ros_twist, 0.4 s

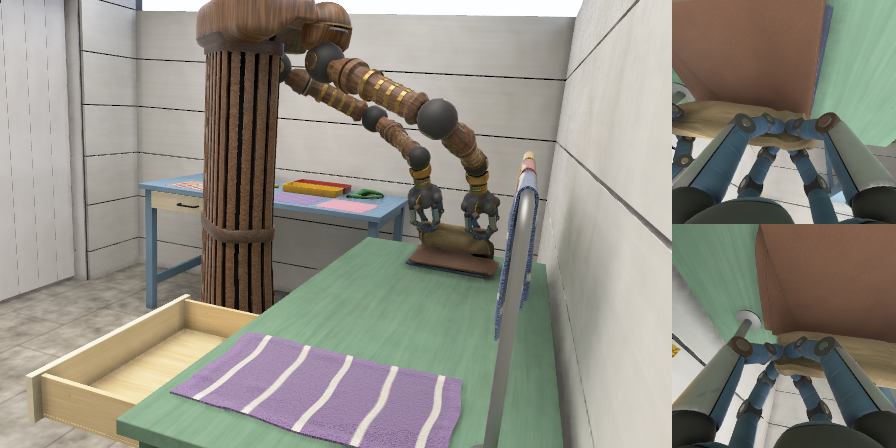R 687 -392 925, 38 13 -92, 0 99 14, 12, tips 0 -15 175, 16 -1 175, -2 17 175, -13 1 174. L 549 -252 925, 38 13 -92, -93 5 -37, 9, tips 0 16 177, 15 2 176, 0 -13 176, -12 -3 175. Base. Camera -611 -1829 1343, 43 88 -22, 90 -42 7

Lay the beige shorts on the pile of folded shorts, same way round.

right_twist: {linear: {x: -0.035, y: -0.038, z: -0.038}, angular: {x: 0.14, y: -0.12, z: 0.00}}
right_gripper: {position: 0.000}
right_thumb: {thumb_x: 0.000, thumb_y: 0.000, thumb_z: 0.000}
right_index: {index_x: 0.000, index_y: 0.000, index_z: 0.000}
right_middle: {middle_x: 0.000, middle_y: 0.000, middle_z: 0.000}
right_ring: {ring_x: 0.000, ring_y: 0.000, ring_z: 0.000}
left_twist: {linear: {x: -0.037, y: -0.037, z: -0.038}, angular: {x: 0.12, y: -0.12, z: 0.01}}
left_gripper: {position: 0.000}
left_thumb: {thumb_x: 0.000, thumb_y: 0.000, thumb_z: 0.000}
left_index: {index_x: 0.000, index_y: 0.000, index_z: 0.000}
left_middle: {middle_x: 0.000, middle_y: 0.000, middle_z: 0.000}
left_ring: {ring_x: 0.000, ring_y: 0.000, ring_z: 0.000}
cmd_vel: {linear: {x: 0.000, y: 0.000}, angular: {z: 0.000}}
